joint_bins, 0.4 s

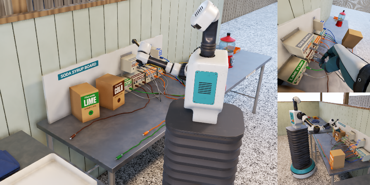R joints 16 52 90 7 -97 116, 429 -653 274, 42 -20 -88, -44 -90 0, 3, tips 17 34 124, 16 59 125, 7 45 62, -10 43 56, -22 42 51. Torso joints 432. Base. Camera -4 1319 1053, 20 -87 -44, -97 -23 1

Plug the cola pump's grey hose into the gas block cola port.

141 122 77 120 169 115 0 129 137 124 130 120 123 128 128 128 128 128 128 128 128 128 128 128 128 128
